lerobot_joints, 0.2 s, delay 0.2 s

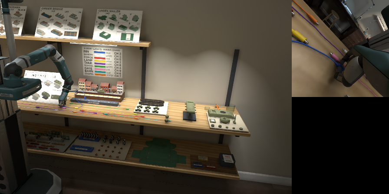R joints -72 67 89 62 167, 190 371 4, -14 2 -99, -13 -99 0, 1, tips 18 36 106, 19 59 107, 6 44 64. Torso joints 787. Base. Camera 1186 -1371 822, -13 93 -35, 99 15 4
{"j1.pos": -71.8, "j2.pos": 66.6, "j3.pos": 89.2, "j4.pos": 61.7, "j5.pos": 166.8, "grip.pos": 1, "thumb_x.pos": 18.0, "thumb_y.pos": 35.7, "thumb_z.pos": 105.6, "index_x.pos": 18.5, "index_y.pos": 58.6, "index_z.pos": 107.1, "middle_x.pos": 6.4, "middle_y.pos": 44.5, "middle_z.pos": 64.2, "t1.pos": 787.3, "forward.pos": 0.0, "left.pos": 0.0, "turn_left.pos": 0.0}

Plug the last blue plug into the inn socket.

{"j1.pos": -69.9, "j2.pos": 60.1, "j3.pos": 97.3, "j4.pos": 52.8, "j5.pos": 148.4, "grip.pos": 1, "thumb_x.pos": 18.2, "thumb_y.pos": 37.4, "thumb_z.pos": 104.7, "index_x.pos": 18.7, "index_y.pos": 56.5, "index_z.pos": 106.3, "middle_x.pos": 6.4, "middle_y.pos": 44.5, "middle_z.pos": 64.9, "t1.pos": 787.3, "forward.pos": 0.0, "left.pos": 0.0, "turn_left.pos": 0.0}
